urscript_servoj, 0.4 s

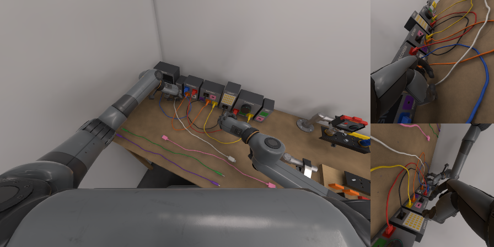R joints -28 63 -23 134 -45 -14 10, 446 -199 958, 90 -19 -38, 21 98 2, 13, tips 25 24 124, 26 72 125, 6 35 77, -12 33 68. L joints 44 24 -34 67 75 -64 -63, 661 67 839, 16 -7 -99, -10 99 -8, 6, tips 17 -31 108, 25 -62 109, 6 -44 75, -13 -40 67. Torso joints 687. Base. Head 0 58. Camera 119 0 1427, 53 0 -85, 0 -100 0
servoj([-0.4920, 1.1003, -0.3978, 2.3369, -0.7797, -0.2443, 0.1766]) # right
rq_move(221) # right
set_thumb([0.025, 0.024, 0.124]) # right
set_index([0.026, 0.072, 0.125]) # right
set_middle([0.006, 0.035, 0.077]) # right
set_ring([-0.012, 0.033, 0.068]) # right
servoj([0.7684, 0.4203, -0.5936, 1.1631, 1.3043, -1.1098, -1.1042]) # left
rq_move(240) # left
set_thumb([0.017, -0.031, 0.108]) # left
set_index([0.025, -0.062, 0.109]) # left
set_middle([0.006, -0.044, 0.075]) # left
set_ring([-0.013, -0.040, 0.067]) # left
set_torso([0.687])
set_base([0.000, 0.000, 0.0000])
set_head([-0.0014, 1.0136])

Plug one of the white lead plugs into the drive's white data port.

servoj([-0.4899, 1.0981, -0.4003, 2.3359, -0.7804, -0.2492, 0.1760]) # right
set_ring([-0.013, 0.033, 0.068]) # right
servoj([0.7653, 0.4177, -0.5953, 1.1603, 1.3026, -1.1053, -1.1066]) # left
set_middle([0.006, -0.043, 0.075]) # left
set_ring([-0.013, -0.040, 0.066]) # left
